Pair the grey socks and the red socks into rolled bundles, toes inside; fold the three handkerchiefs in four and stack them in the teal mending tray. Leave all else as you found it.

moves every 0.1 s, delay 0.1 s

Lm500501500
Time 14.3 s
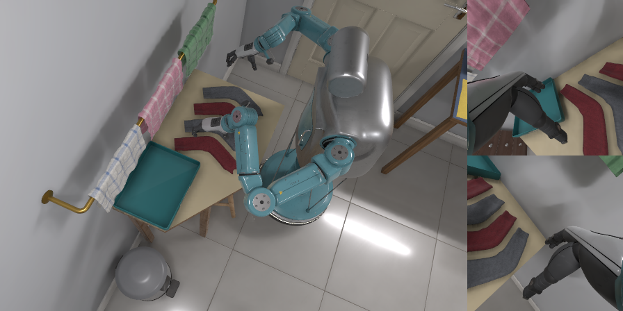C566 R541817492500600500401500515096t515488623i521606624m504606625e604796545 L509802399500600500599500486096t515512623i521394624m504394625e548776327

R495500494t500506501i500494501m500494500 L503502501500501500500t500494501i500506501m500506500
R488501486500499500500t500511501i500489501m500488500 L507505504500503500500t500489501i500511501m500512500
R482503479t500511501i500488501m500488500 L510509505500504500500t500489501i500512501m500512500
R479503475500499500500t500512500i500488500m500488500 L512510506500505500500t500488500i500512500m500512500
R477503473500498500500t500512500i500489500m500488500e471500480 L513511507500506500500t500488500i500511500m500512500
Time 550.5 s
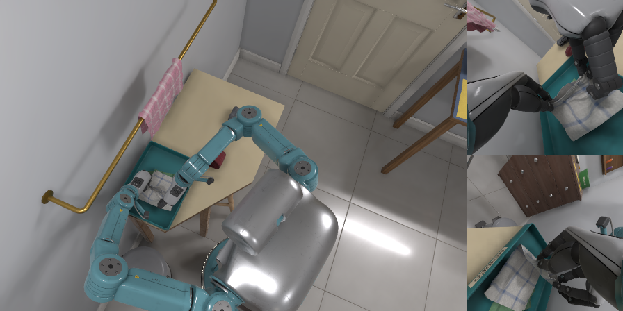C566 R471828347469591528451509413009t512542624i520551626m504580625e544788407 L448828357497598519465516408000t516457626i522445626m503450626e443745268

R505509514494498503500 L507508514490499505500
R505510513494498502500 L507508514491499504500
R505510512494498502500 L506509514492499504500
R504509512495498502500 L505510512492499503500
R504510511495498502500 L505510511493499503500e513505523
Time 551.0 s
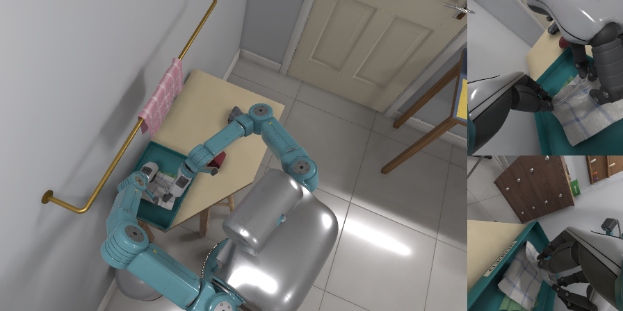C566 R474833353464592516455498411009t512542624i520551626m504580625e556792412 L452833364488599502467498406000t516457626i522445626m503450626e454739287

R503510509496498501500 L505510510494499503500e509507516
R503511508496499501500 L504511509495500502500
R503511508496499501500 L504511508495500502500
R503512508496498501500e508503501 L504511508496499502500e507511514
R503512508496498501500e510502502 L504511508496499502500e505513512
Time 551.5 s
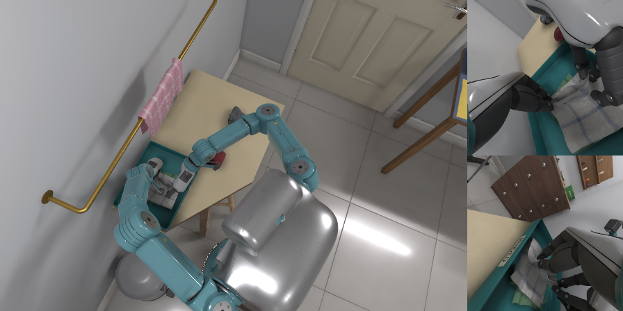C566 R475838358461592508457489410009t512542624i520551626m504580625e563794414 L454838369484598491468486406000t516457626i522445626m503450626e460743297

R503512508496498502500e510503502 L503511508496499501500
R503509506 L503509506497500501500
L501504503498500501500
L500501501
hold
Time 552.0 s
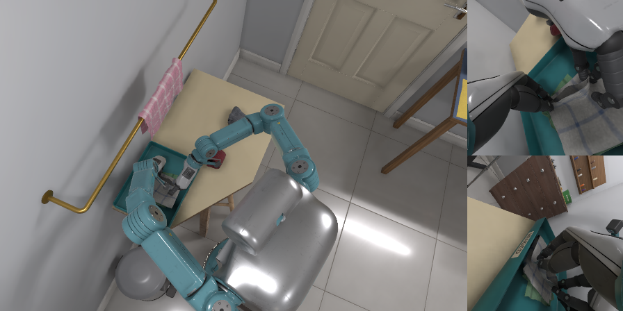C566 R477843361459591502460484410009t512542624i520551626m504580625e567795414 L455843372482597484469479407000t516457626i522445626m503450626e463748302

hold
hold
R500501501499500500500 L500501501
R501502502 L500502502
R501504503499499501500 L501504503499500500500e499507501
R501504503498499501500 L501504503e499507501
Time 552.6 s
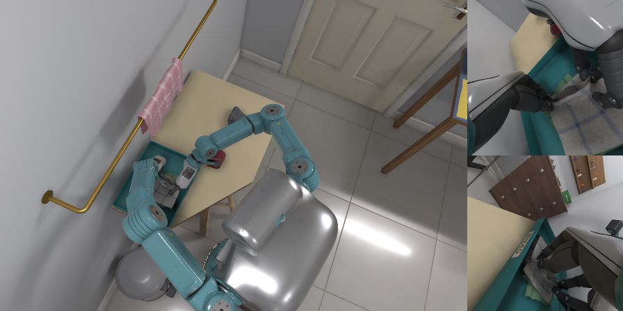C566 R477844361459591501460483410009t512542624i520551626m504580625e568796414 L455844372482597484469479407000t516457626i522445626m503450626e463748302

R501504503 L500504503e498508501
R501504502499500500500 L501504503499500500500e499508502
hold
hold
hold
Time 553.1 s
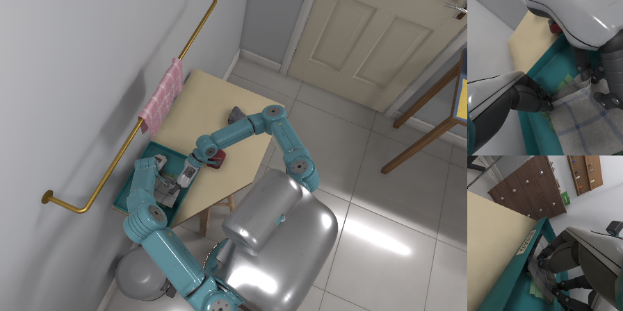C566 R477845362458591499461481410009t512542624i520551626m504580625e569796414 L456845374482597483470478407000t516457626i522445626m503450626e463752303

R501499502t504509497i500491497m500498500 L501500501501500500500t501487496i499509497m501503498
R502499504t503500499i501501499m500494501 L501500503502500500500t500498499i499501499m501495499
R502498505501500500500t503489500i501512501m500489501 L502499505503500499500t500510499i499492499m501486500e496503496
R502498505501500499500t503486500i500515500m500489500 L502499505t500513499i499486500m500486500e495506496
R502498505501501499500t502486501i499516500m500492500 L501498504503500499500t500517498i499488499m500487500e494505496
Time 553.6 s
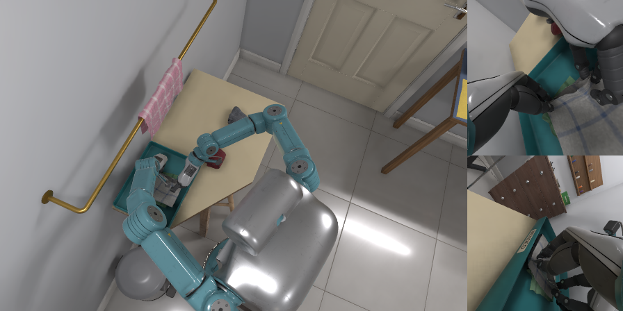C566 R478845364458591500461482410012t514537624i521555627m504572626e570796415 L457845375482597486469481407003t516460625i521442626m504442626e462752302

R502498506501501499500t500493501i500508499 L501498505503501499500t499511499i500494499m500494499e495504495
R502498506501501499500t500498500 L502498505504501499500t499505500m500498500e495504496
R502497506501501499500 L502497505504501499500i500501500
R502496505501501498500 L502496504504500498500
R502495505 L502495504505500498500
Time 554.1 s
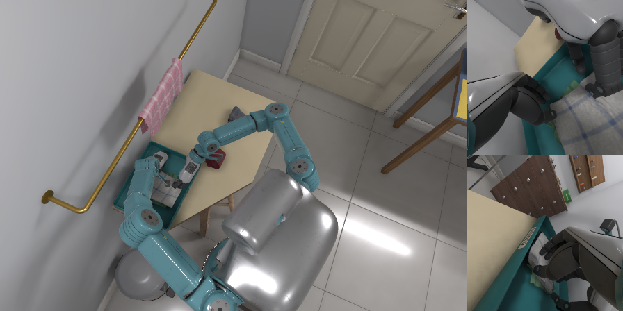C566 R479843367460592502459484410024t515527624i521566626m504567625e571794415 L457844378484598492468487406025t515473624i521433625m504433626e460754300

R502492505501501498500 L501493503506500498500
R502489505500502498500 L501491501507500497500
R502487504500503497500 L502488500508500496500
R503485505500504497500 L500486498508499496500
R503483505499505497500 L499484494507498496500
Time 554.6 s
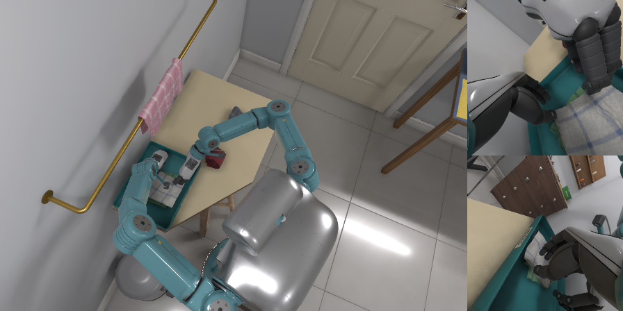C566 R481838369464593504455486412024t515527624i521566626m504567625e572791417 L459839379490599504468500405024t515473624i521434625m504433626e456753296

R504481505499507497500 L499483491507497496500
R504480504499508498500 L498482489506497497500
R505479505498508498500 L497482487506496497500
R505479505498509497500 L497481486506496497500
R504480505498508497500 L497483487505496497500
